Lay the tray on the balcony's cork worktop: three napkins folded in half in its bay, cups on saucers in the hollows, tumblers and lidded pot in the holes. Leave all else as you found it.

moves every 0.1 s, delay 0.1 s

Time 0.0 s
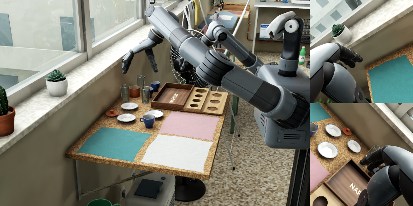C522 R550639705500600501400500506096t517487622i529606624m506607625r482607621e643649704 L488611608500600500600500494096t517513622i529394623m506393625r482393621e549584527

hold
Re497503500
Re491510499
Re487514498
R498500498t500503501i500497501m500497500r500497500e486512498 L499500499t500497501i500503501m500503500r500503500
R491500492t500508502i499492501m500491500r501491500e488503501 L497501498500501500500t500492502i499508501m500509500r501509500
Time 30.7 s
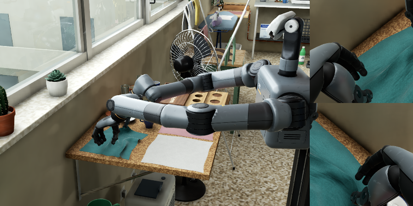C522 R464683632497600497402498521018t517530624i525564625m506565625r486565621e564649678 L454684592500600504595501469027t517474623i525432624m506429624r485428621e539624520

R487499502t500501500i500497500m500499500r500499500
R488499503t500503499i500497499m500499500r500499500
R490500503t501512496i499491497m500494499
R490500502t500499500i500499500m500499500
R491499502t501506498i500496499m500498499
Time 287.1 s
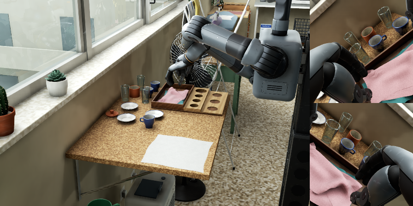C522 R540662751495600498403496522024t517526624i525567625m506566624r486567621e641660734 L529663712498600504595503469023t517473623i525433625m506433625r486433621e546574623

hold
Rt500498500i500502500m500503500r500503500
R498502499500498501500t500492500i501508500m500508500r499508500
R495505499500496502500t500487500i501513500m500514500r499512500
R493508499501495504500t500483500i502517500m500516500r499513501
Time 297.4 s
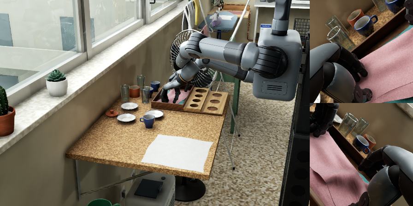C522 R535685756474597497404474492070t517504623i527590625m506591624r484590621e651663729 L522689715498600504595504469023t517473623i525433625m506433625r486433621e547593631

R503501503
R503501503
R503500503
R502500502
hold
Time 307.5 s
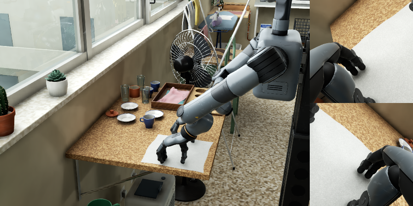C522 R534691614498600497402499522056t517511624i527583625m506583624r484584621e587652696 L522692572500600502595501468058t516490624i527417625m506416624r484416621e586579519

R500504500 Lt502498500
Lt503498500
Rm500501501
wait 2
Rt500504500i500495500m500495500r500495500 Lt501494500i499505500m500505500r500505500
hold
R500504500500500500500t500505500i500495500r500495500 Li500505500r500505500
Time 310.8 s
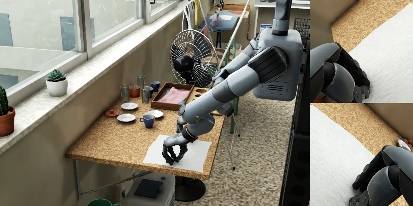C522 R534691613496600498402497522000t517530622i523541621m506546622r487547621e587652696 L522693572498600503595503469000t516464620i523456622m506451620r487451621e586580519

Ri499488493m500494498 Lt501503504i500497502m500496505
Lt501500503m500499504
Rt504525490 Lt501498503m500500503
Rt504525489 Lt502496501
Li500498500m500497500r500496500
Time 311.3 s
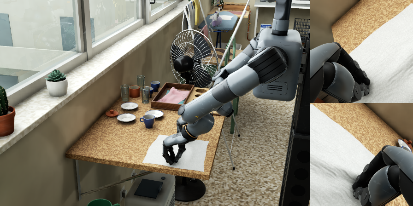C522 R534692614496600498403496522000t516535621i523543622m506542622r487547621e587652696 L521692572498600503595503469000t515464624i524452624m506452625r487452621e586579519

R499501501t504518493i499494497m500503500r499506501 Lt502502500i501488501m500487501r499490500
R498500502t502496501i502520505m500523504r498524503 L500500500t502509499i501485501m500483500r499484500
R498497502t501474503i503535504m500537504r497536502 L500498500t503518499i502482501m500484500r498482500
R498495501t500468502i504540502m500542502r497532499 L500495500t502525499i502484500m500485499r498482500
R498494501500499499500i503533498m500532498r498519497 L501494500501500499500t500520500i502481500m500486500r498482500
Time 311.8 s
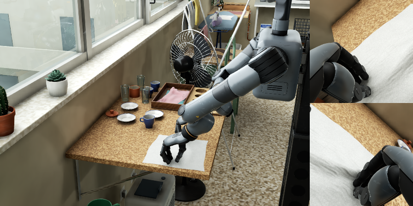C522 R534691614496600499403496522026t517524624i525566627m506569626r485574624e586652696 L521691572498600503595503469023t518474623i525435625m506435625r486435621e588579519

R499493501i502518497m500515498r499509498 L501493500t499516500i502479499m500484500r498480500
R499493501499500499500t500495500i501507499m500504499r499506499 L500494500t499510501i502483500m500483500r499484500
R499495501i500501500 L500495500m500487500
R499497501 L500496500500500499500t500503500
R499497500 L500497500
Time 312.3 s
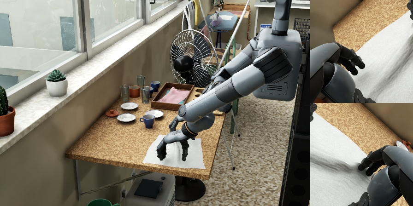C522 R533688615497600498402498522069t516504624i527590625m506590624r484589621e586651697 L522688572499600503595502469067t517495624i527411625m506412625r484411621e591579518

R500498500
hold
hold
hold
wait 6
R499495500500500501500
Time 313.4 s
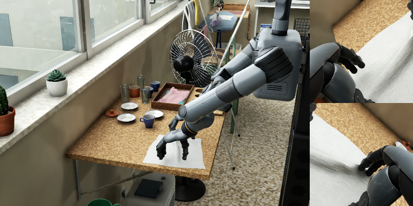C522 R533687615497600498402498521069t516504624i527589625m506590624r484590621e586651697 L522688572500600504595501469068t517496623i527411625m506411625r484411621e591579518

R498490501501500503500
R496486501502500505500
R495486502502500506500
R493490502502500507500
R492496504502500508500
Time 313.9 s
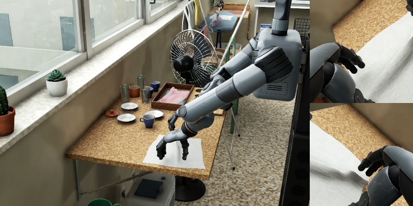C522 R531681615490599500403490521069t516504624i527589625m506590624r484590621e584649697 L522688572500600504595501469068t517496623i527411625m506411625r484411621e591579518

R490501506502500509500
R488504506502500510500
R490506505502500509500e497496506
R495509504501499507500
R498511502501500505500
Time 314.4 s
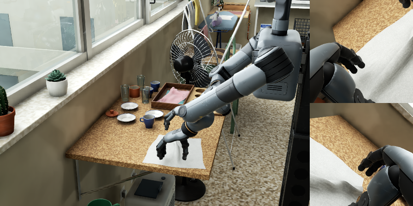C522 R525683618473596504406473521069t516504624i527589625m506590624r484590621e583648700 L522688572500600503595501469068t517496623i527411625m506411625r484411621e591579518

R500511500
R501510499500500501500
R501508500
hold
hold
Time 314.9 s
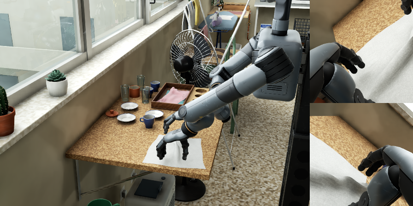C522 R525688618470595504407470520069t516504624i527589625m506590624r484590621e584649699 L522688572500600504595501469068t517496623i527411625m506411625r484411621e591579518

hold
R500500500
R500501500
R500502500
R500503500
hold
Rt501500500 L500500500
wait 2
R501502500t501499500
R503502499
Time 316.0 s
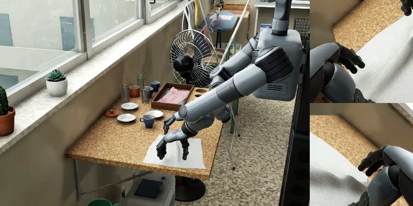C522 R525688618471595504407470520068t516505624i527589625m506590624r484590621e584649699 L522688572500600503595501469068t517496623i527411625m506411625r484411621e591579518

R506502497
R507502496
R508502496t501496500
R508502497t501495500
R508502497t501494500
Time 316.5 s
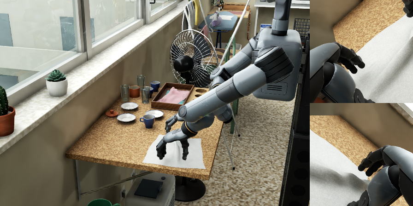C522 R527688617470595504407470521065t517508624i527589625m506590624r484590621e585650698 L522688572500600503595501469068t517496623i527411625m506411625r484411621e591579518

R508502497t501493499
R508502496t501492499
R507502496t501491499
R507502497t501490500
R508502497
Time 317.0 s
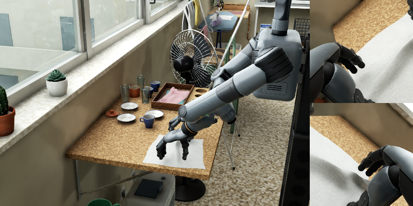C522 R531688615470595504407470521066t517507623i527589625m506590624r484590621e586651697 L522688572500600503595501469068t517496623i527411625m506411625r484411621e591579518

R508502496t500490500
R508502496
R509503496t500490499
R509503496
R507502497
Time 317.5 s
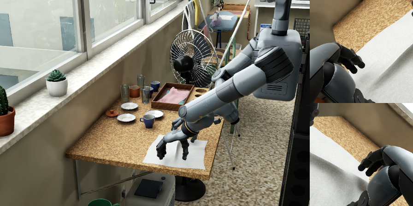C522 R534688614470595504407470521068t517505624i527589625m506590624r484590621e587652696 L522688572500600503595501469068t517496623i527411625m506411625r484411621e591579518

hold
hold
Rt499492498
hold
hold
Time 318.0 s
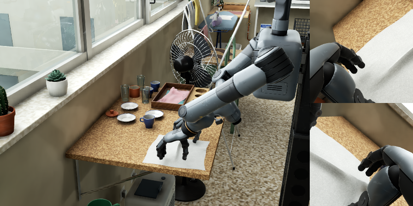C522 R535688613470595504407470521071t517502623i527589625m506590624r484590621e587652696 L522688572500600503595501469068t517496623i527411625m506411625r484411621e591579518

Rt499494499
hold
R501500500500500499500
R500497501499500497500t500495500 L501501501499500500500
R498495501498500494500t500498500 L501502501
R496495501498500491500t500504501 L501503501
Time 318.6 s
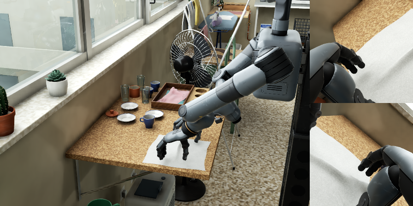C522 R535687613475597503406475521076t516497623i527589625m506590624r484590621e587652696 L522688572500600503595501469069t517496623i527411625m506411625r484411621e591579518

R495498501498500490500t500506501
R495501500498500490500 L501501500
R495503500498500490500
R496505499497500490500t500502500 L501501499
R498507499498500492500 L500503500
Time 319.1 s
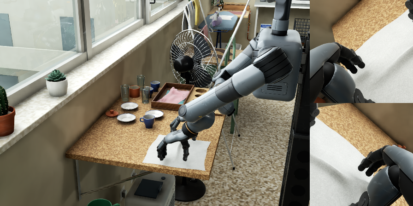C522 R533688613494600499403494522070t517503624i527589625m506590624r484590621e587653695 L523689572500600503595501469069t517496623i527411625m506411625r484411621e590579518

R499507500499500496500 L500505500
R499507501 L500506500
R500506501500500499500 L500506500
R500503500 L500504500
R500501500
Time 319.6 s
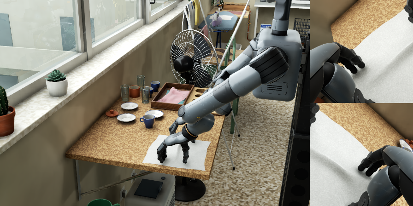C522 R533691613499600498402499522069t517504624i527589625m506590624r484590621e588653694 L522692572500600503595501469069t517496623i527411625m506411625r484411621e587579519

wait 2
Rm500499501
L500500501
R500502500 L500502501
R500504500 L500503500
L500504500
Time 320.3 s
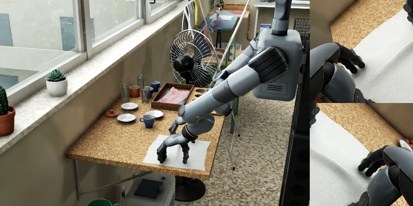C522 R533691613498600498402498522069t517504623i527589625m506589625r484590621e588653694 L522692572500600503595501469069t517496623i527411625m506411625r484411621e587579519

hold
R500504500
R500505500m500499500
hold
Rt500499500
L501503499
Lt500499501
R500504500
hold
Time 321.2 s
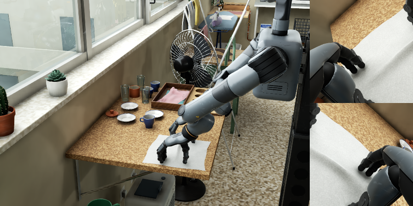C522 R533691613498600498402499522069t517504623i527589625m506590624r484590621e588653694 L522692572500600502595501469069t516496624i527411625m506411625r484411621e586579519

Lt501499500
L500503498r500502500
Lt501495500i500503500m500502500r500505500
Lt501489500i500506500m500504500
Rt500504500i500496500m500495500r500496500 Lt501483500i499509500m500506500r500504500
R500505500500500500500t500505500i499494500r500495500 Lt502471497i499514499m500510499r500503500
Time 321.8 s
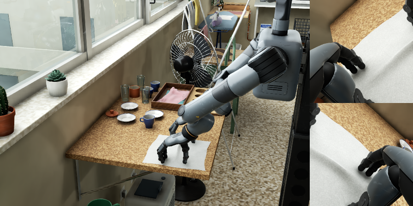C522 R533691613498600498402499522068t517505623i527589625m506590624r484590621e588653694 L523692572500600502595501469066t516495624i527415625m506411624r484415621e586579519

Rt500505500 L499504498t503464494i499517498m500513498r500503500
R499506500t500506500i499495500m500495500r500495500 L498504498t504464492i499515497m500513498r500505500
Rt500506500i499495500m500495500r500495500 L496503498t504464491i499514497m500513499r501510500
Ri500495500m500495500r500495500 L496501499t502480493i499513497m500514499r501513500
R498501500500500500500t501502500i500495500m500495500r500495500 L499501500500500499500t501489497i499511498m500512499r501513500
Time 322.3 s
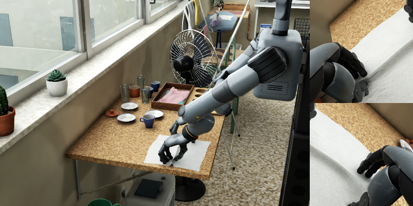C522 R533691613498600497402499522060t516506623i527580625m506584624r484581621e588653694 L522693572500600502595501468003t519454616i525438622m506430623r485426621e586579519

Ri500495500r500495500 Lt501493499i499510498m500511499r501510500
R500502499i500495500m500495500r500495500 L501501499t501492497i499511497m500508499r501508500
Ri500495500m500496500r500495500 Lt501490496i499513496m500507499r501508499
Ri500495500m500496500r500495500 Lt501489495i499515495m500507498r501506499
Ri500495500m500496500r500495500 Lt501488495m500506499r500505500
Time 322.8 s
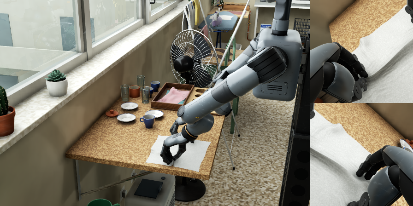C522 R533691613498600497402499521051t516508623i526573625m506579624r485574621e588653694 L522693572501600503595500468000t519453617i525439623m506441622r486440621e586579519

Ri500495500m500496500r500495500 Lt501487495i499516495m500506499
Ri500495500m500496500r500495500 Lm500506498r500503500
R500503500i500495500m500496500r500495500 L501503499500500500500t502486494i499517494m500507498
R500504500i499494500m500496501r500494500 Lt502485493i498518493m500508497r500503500
Ri499494500m500496501r500494500 L501504499500500500500
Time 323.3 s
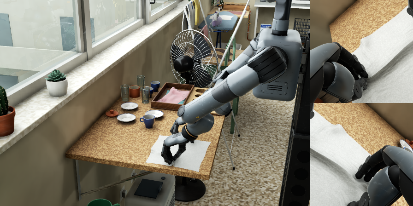C522 R533691613498600497402498521047t516508623i525569625m506574624r486566621e588653694 L522692572500600503595501468000t519453618i525439624m506443623r487444621e586579519

R501505500501500500500i500498499m500495500r501494500 Lt502484492i498519493m500508497
Ri500499499m500494500r501494500 Lr500501500
Rr501494500 L501503498
Rm500495500r501494500 Lt502483492i498520493m500508497r500501500
Rt500510500i500497499m500498499r500503500 L500504498
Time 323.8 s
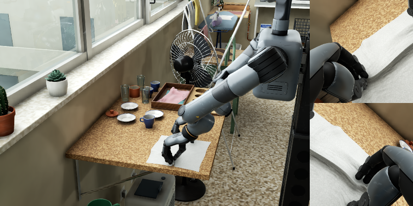C522 R533691613497600498402498521043t517508623i525567625m506570625r486558621e588653694 L522692572499600503595502468000t518453618i525440624m506444623r487446621e586579519

Rt501523498i499490497m500495498 Li498520492r500501500
R501504500t502536494i499484495m500491497 L501504498t502481491i498520492m500508496r500502500
R498504501t503538491i499483495m500491497r500501500 Lm500509496
Rt503530491i499486496m500490498r500496500 L500504498
Rt502516494i499489497m500491498r501493500 Li498520491r500501500
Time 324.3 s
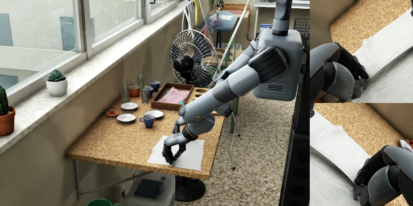C522 R533692613498600498402498521000t518540619i524553621m506560622r486561621e588653694 L523692572499600503595502468000t517453619i525441625m506444624r487448621e586579519

Rt502514495i499488496m500491499r501493500
Rt502516494i499487496m500491498r501494499 Lt503480490
Rt502517493i499486495m500491498r500495499
Rt502519492i499484494m500490497r500495500
Rt503520491i499484493m500489496r500495500 Lm500510496
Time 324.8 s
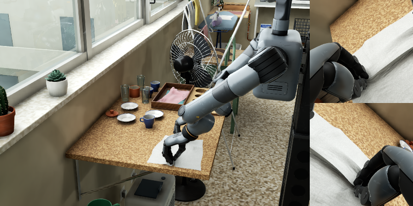C522 R533691613497600498402498521000t517539620i524550623m506556624r487551621e588653694 L523692572499600503595502468000t517453619i525441625m506444624r487449621e586579519

R499503501t503521491i499483493m500488496 L500502498
R499501502t504522491 L500501498i498521492
R499498503t504521491i499485494m500489496 L499498497i498521491r500501500
R498494503t504522490i499484492m500489495 L499495497500499500500
R498492503t504522490i499483492m500488495 L499492498t504479489i498522491m500510495
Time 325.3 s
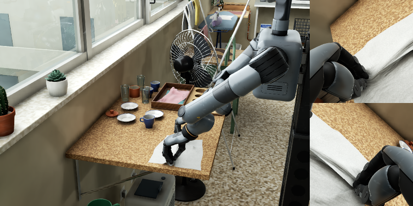C522 R533690613498600498402498521000t516541620i523547624m506552624r487548621e588653694 L522691572500600503595501469000t517453620i525441625m506445625r487449621e588579519

R499490502i499482491 L499490499r500501500
R500490501t505523490 L500490499
R500490500m500489495 L501491499499500500500m500510495r500501500
R500490499t506524489 L499490500t504480489
R500491499 L499492501r500501500
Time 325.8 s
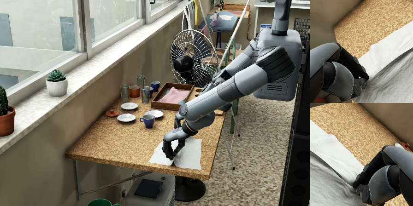C522 R532684613498600498402498521000t515542621i523547624m506551625r487548621e587652694 L522686572499600502595501469000t517452619i524442625m506445625r487450621e593579518

R500494500m500488494 L499493501
R500496501 L500495501i498521490
L500497500
R500499500t506524488
hold
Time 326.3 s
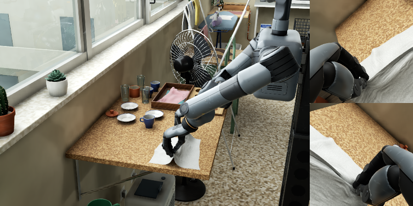C522 R532682613498600498402498521000t515541621i523547624m506550625r487548621e587652694 L522683572499600502595501469000t517452619i524442625m506445625r487451621e595578518

hold
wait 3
L501501500
hold
hold
R500494500 L500493501
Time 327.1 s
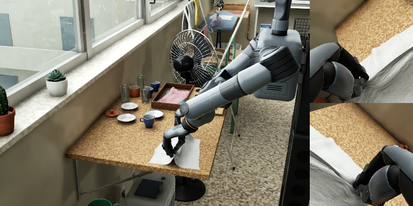C522 R532682613498600498402498521000t515541621i523547624m506550625r487548621e587652694 L522684572499600502595501469000t517452619i524442625m506445625r487451621e595578518

R500487501500501499500 L499486503
R500479502 L499479504
R500475503499500499500e493493501 L500475506500501499500
R499473505e492492502 L500473509
R499474507500500499500e490488505 L499474511
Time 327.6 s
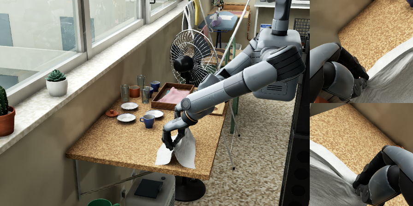C522 R532673614499600497402500522000t515541621i523547624m506550625r487548621e584649693 L522674574500600502595500468000t517452619i524443625m506445625r487451621e601577517

R499474511e485481511 L498474513
R498474514e482476518 L498474515500500499500t504483491i499516493
R498475518e483474522 L498475518
R498478520e486475524 L499478519
R499487513e493485516 L500487513i499518492r500498500
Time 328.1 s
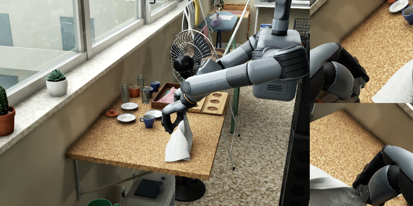C522 R531659622499600497402500522000t515541621i523547624m506550625r487548621e576637703 L521660582501600502595500468000t516449618i524445624m506449623r487451621e603577517

Re498495505 L500496504t504482490m500507496
Lr500498500
R500501499 Lt504483491m500507497
Lt502490494i499513494m500505498
Lt501498498i499508497m500502499
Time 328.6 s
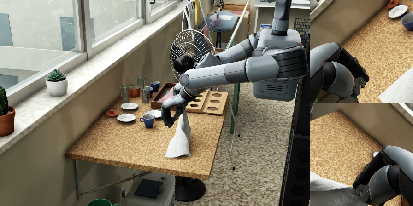C522 R531657623499600497402500522000t515541621i523547624m506550625r487548621e575636704 L521658584501600502595500468000t516449619i524445625m506449623r487449621e602577517

Lt500505500i500504499m500500501
Lt499511503i500500501m500498502
Lt499510503i500500501
Lt499509502
Lt499506501
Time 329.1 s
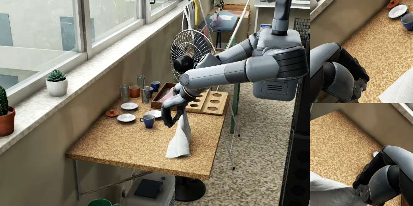C522 R531657624500600497402500522000t515541621i523547624m506550625r487548621e575636704 L521658584501600502595500468000t516457620i524445626m506447625r487449621e602577517

Lt500498499i500503499m500501499
Lt502484494i499510495m500505497
Lt500508502i500502500m500501500
Lt500507503
R499503501e499497504 L500503500t500507503
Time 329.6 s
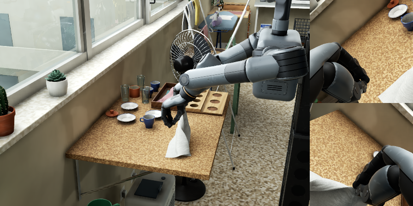C522 R531657624500600497402500522000t515541621i523547624m506550625r487548621e575636704 L521658584501600502595500468000t516459620i524447625m506448625r487449621e602577517

R497508504500499500500e497491510 L500508500
R494514508500498500500e499491515 L500516501500499499500t501499501
R491519511500496500500 L499523501500498499500t501498501
R490522511500496500500 L499527501500497499500t501497500i500501499
R491522510500496500500 L499528501t500496500m500501499
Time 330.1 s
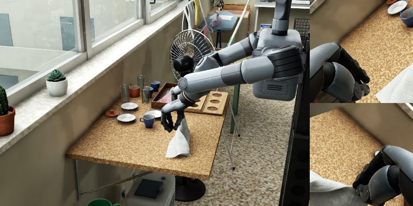C522 R528664627500600498402500518000t515541621i523547624m506550625r487548621e576634711 L520666584502600503595499470000t516463623i524447626m506448625r487449621e595577518

R492519509500497500500 L499527500499498499500t500496500i500501499
R494518508500497500500 L500527500
R494517508 L500527500t501492498i500506498m500503499
R495517507499498500500e508509506 L500528500t503481492i499513495m500506497
R496515506499498500500 L499526500500499500500t502487495i499509497m500504498
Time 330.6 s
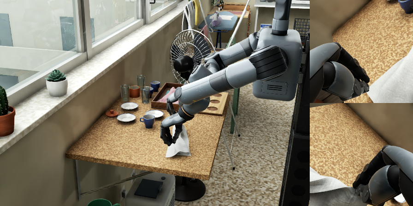C522 R524674631500600498401500513000t515541621i523547624m506550625r487548621e579637716 L520681584503600502596498472000t516459623i524449625m506449624r487449621e583579520

R496512505500498500500 L499523501500499499500t501496498i500504498m500501499
R497509503 L499518500t501500500i500502499m500501500
R499506502500499501500 L500513500t501500499m500501500
R500503501 L500507500i500501500
L501503500t501493497i500506498m500503499r500504500
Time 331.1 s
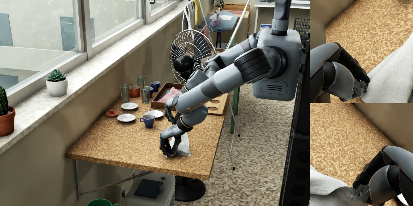C522 R522679633499600497400500510000t515541621i523547624m506550625r487548621e581638717 L520691584504600502596497473000t516460623i524449625m506450624r487449621e576581522

Lt503480492i499513495m500506497
Lt505470485i498519491m500509495
Lt505470485i498519491
hold
hold
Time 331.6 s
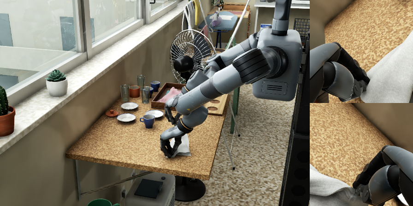C522 R522679633499600497400499510000t515541621i523547624m506550625r487548621e581638717 L520692584504600502596497473000t515456622i524450625m506451624r487453621e576581522

hold
L500500500m500509495
L500501500
L500502500
L500502500
L500502500
hold
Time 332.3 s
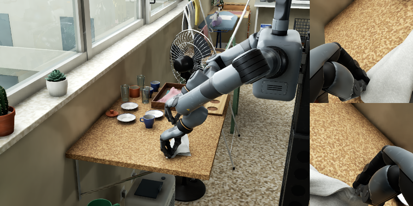C522 R523679633499600497400499510000t515541621i523547624m506550625r487548621e581638717 L520692584504600502596497473000t515456622i524450625m506451624r487453621e575581523

L497502502
L493502503
L489502504
L487502505
L487501505
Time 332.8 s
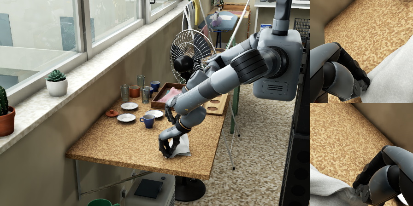C522 R523679633499600497400499510000t515541621i523547624m506550625r487548621e581638717 L517692585504600502596497473000t515456622i524451624m506451624r487453621e572582524

L487501505
L488502504
L488502504
L488501504
L487501505
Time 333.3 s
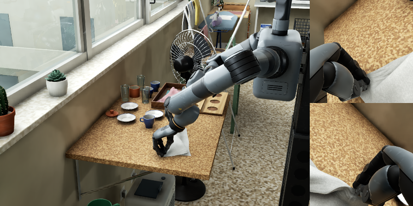C522 R523679633499600497400499510000t515541621i523547624m506550625r487548621e581638717 L511692587504600502596497473000t515456622i524451624m506451624r487453621e568583526

L487502505
L488502504
L488502504
L488502504
L488502504
